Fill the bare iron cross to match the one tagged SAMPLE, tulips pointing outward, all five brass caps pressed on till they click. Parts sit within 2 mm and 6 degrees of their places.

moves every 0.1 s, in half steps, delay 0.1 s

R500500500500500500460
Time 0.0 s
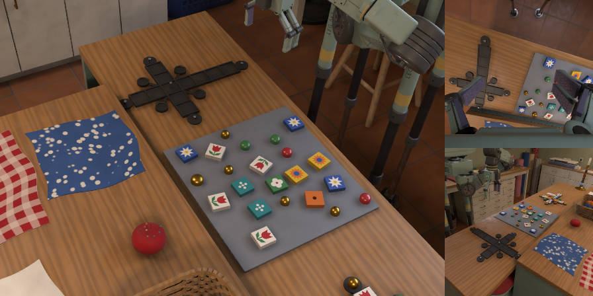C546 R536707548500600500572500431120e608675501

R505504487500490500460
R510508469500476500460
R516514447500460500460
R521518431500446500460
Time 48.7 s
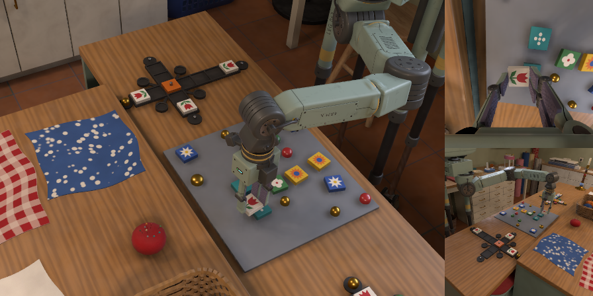C546 R525742452500600499575500566039e604694493

R451496603501466501500
R449498604503466500500
R451500600501468499500
R449500601501468499500
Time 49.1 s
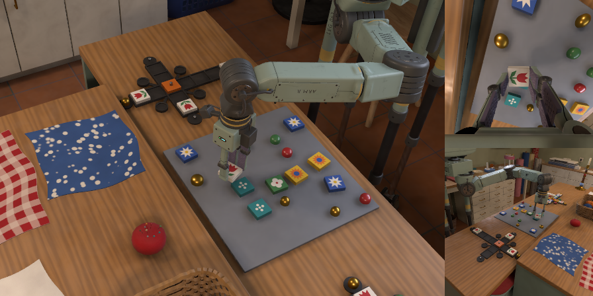C546 R514741474500600500556500583039e602690494

R451500600501466501500
R449500601501466501500
R451500600501468501500
R451500600501468501500e449492507
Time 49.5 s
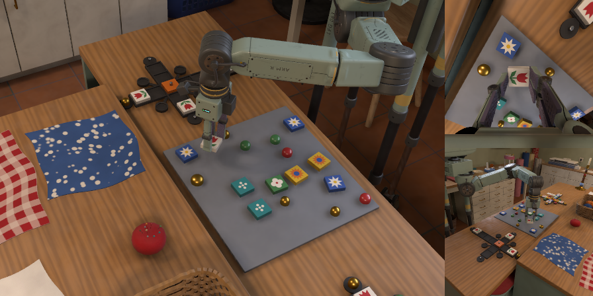C546 R503741496500600500534500594039e594686495

R451500603500466500500e440504506
R451500603500466500500e436500510
R451500597501466501500
R451498600501466501500e431500517
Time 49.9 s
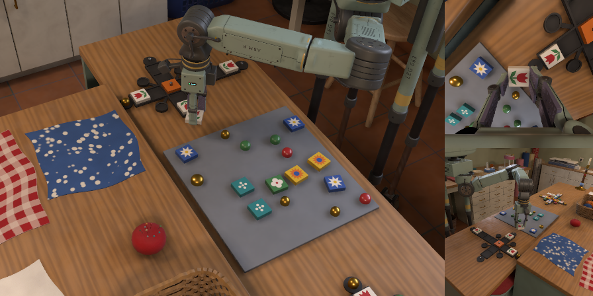C546 R492741518500600499509501600039e582685497

R451500600500468500500e424514518
R451500600500468500500e423506525
R451500600501466501500
R451502600501466501500
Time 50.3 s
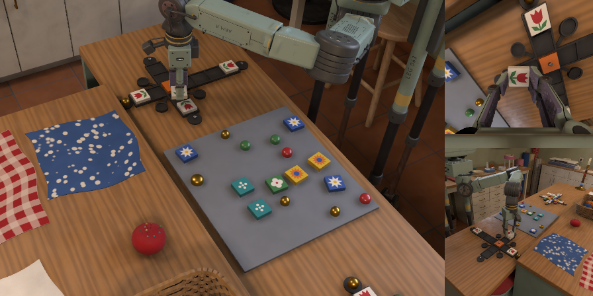C546 R481741539500600499485501599039e565686502

R449504601501466501500e421502544
R451506600500468500500e419522542
R455510593500470500500
R460516581501474501500
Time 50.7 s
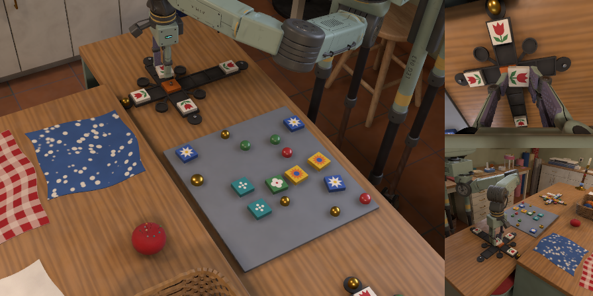C546 R471742561501600500461501592039e548686511

R468520565501478501500
R482524536501486501500
R491524519
R497514506500498500500
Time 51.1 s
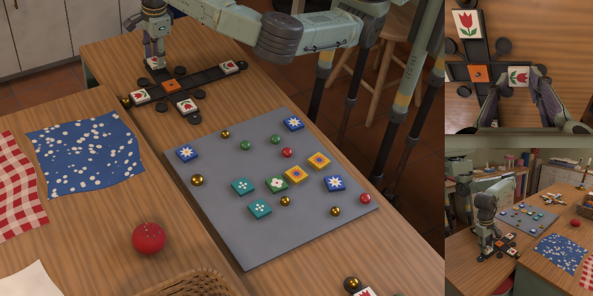C546 R465747573500600500449500586039e538687519

hold
hold
hold
R500506500
R500512500501500501500
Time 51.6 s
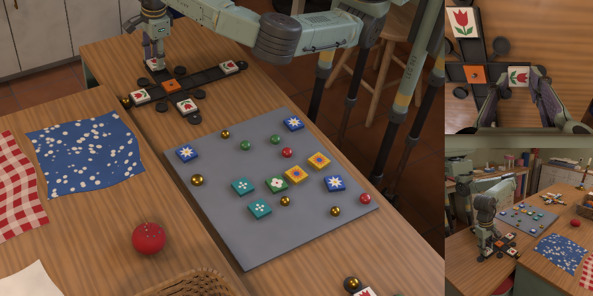C546 R465748573500600500449500586039e537688519

R500514500
R501512499
R501510499
R500506500500500500510
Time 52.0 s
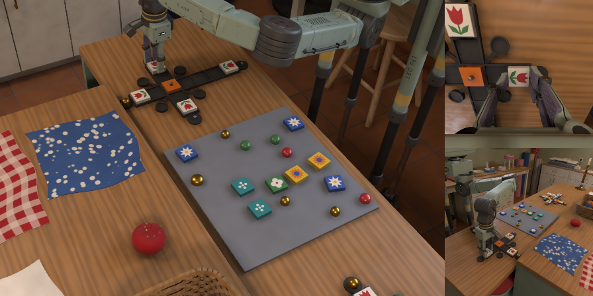C546 R465751573500600501449499586039e537690519

R500502500500500500506
hold
hold
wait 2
R507482496500500500503
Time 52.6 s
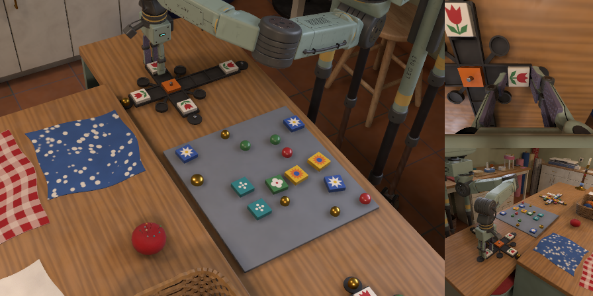C546 R465752573500600501449499586045e537690519

R519464491
R545462475
R571472459
R588482448
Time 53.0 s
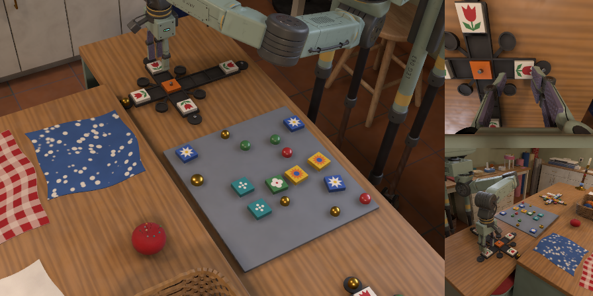C546 R470746571499600500449499586048e542686516

R595488447499502499500
R597494448
R595498447e595506453
R595500444
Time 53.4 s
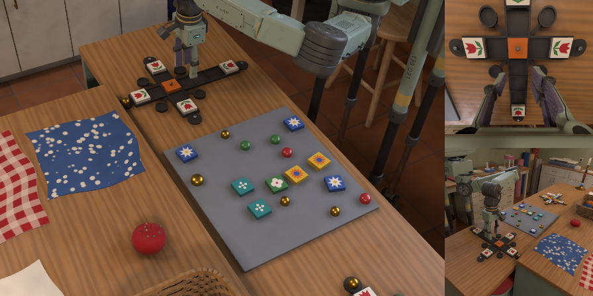C546 R492743558499600500449500586048e567684502

R595500444
R597500446
R598500447
R597502446
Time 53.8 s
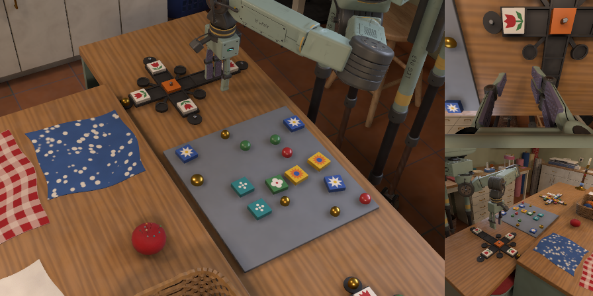C546 R510743548499600500449500586048e585685496

R598502444
R595502447e619532502
R597502446500502497500e623538509
R593504447e615538518
